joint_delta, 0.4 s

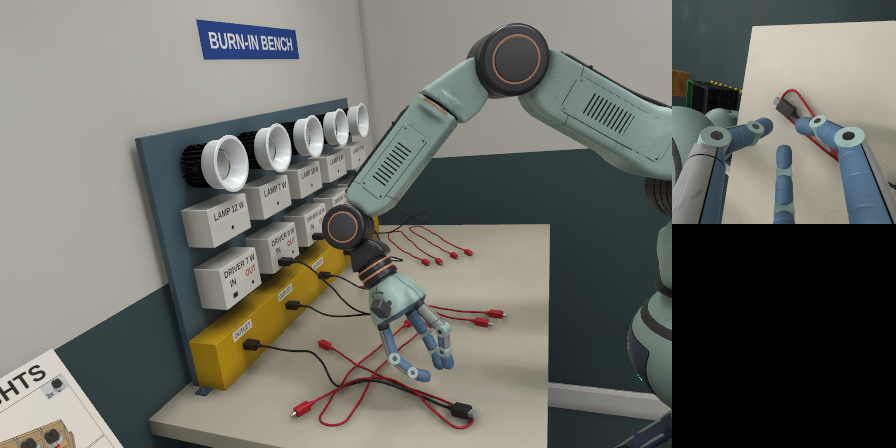R joints -24 38 89 22 72 32, 348 277 873, -55 21 -81, 76 -28 -59, 29, tips 0 -22 147, 20 11 147, -19 11 147. Torso joints 229. Base. Camera 180 926 1298, 41 -87 -27, -91 -39 -13

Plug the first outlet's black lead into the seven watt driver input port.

R502539505559533479506t500497500i503502500m497501500 B500500500
